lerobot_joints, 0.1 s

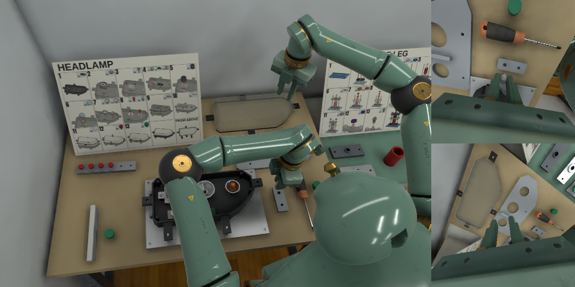R joints 139 19 -113 62 -97 116 -121, 628 -155 209, 1 0 -100, -86 -52 -1, 24. L joints 122 4 -93 103 -108 103 -39, 418 -52 80, 1 1 -100, -97 26 -1, 14. Torso joints 170. Base. Camera 89 314 902, 52 -24 -82, -37 -93 4
{"right_j1.pos": 139.2, "right_j2.pos": 18.7, "right_j3.pos": -112.7, "right_j4.pos": 62.5, "right_j5.pos": -96.7, "right_j6.pos": 115.6, "right_j7.pos": -120.6, "right_grip.pos": 22, "left_j1.pos": 122.2, "left_j2.pos": 4.1, "left_j3.pos": -92.9, "left_j4.pos": 103.3, "left_j5.pos": -108.5, "left_j6.pos": 103.0, "left_j7.pos": -38.9, "left_grip.pos": 13, "t1.pos": 170.4, "forward.pos": 0.0, "left.pos": 0.0, "turn_left.pos": 0.0}

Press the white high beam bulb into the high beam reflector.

{"right_j1.pos": 139.2, "right_j2.pos": 18.6, "right_j3.pos": -112.7, "right_j4.pos": 62.4, "right_j5.pos": -96.7, "right_j6.pos": 115.6, "right_j7.pos": -120.6, "right_grip.pos": 22, "left_j1.pos": 125.3, "left_j2.pos": 11.8, "left_j3.pos": -92.5, "left_j4.pos": 106.6, "left_j5.pos": -106.2, "left_j6.pos": 105.0, "left_j7.pos": -44.0, "left_grip.pos": 0, "t1.pos": 170.4, "forward.pos": 0.0, "left.pos": 0.0, "turn_left.pos": 0.0}
